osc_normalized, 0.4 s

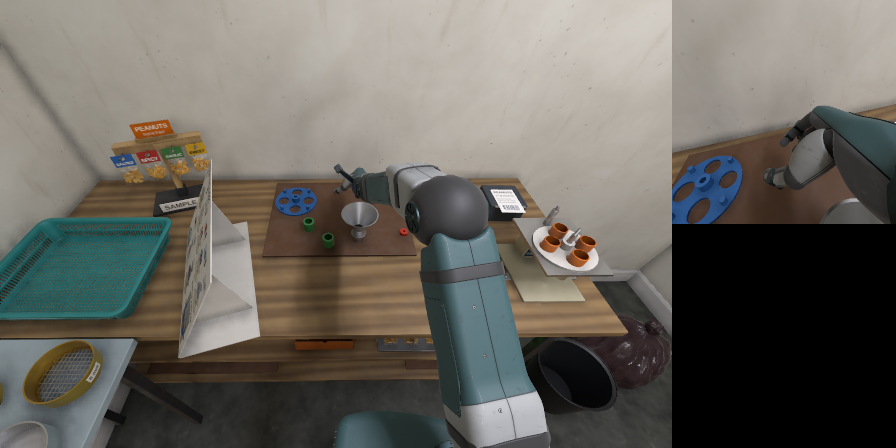R 757 302 132, 27 65 -71, 92 -38 0, 26, tips 16 18 124, 15 75 126, 7 43 74. Base. Camera 19 187 729, 68 12 -72, 18 -98 0

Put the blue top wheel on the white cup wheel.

[0.082, 0.504, -0.236, 0.026, -0.007, 0.126, 0.46, 0.000, 0.000, 0.000, 0.000, 0.000, 0.000, 0.000, 0.000, 0.000, 0.000, 0.000, 0.000]
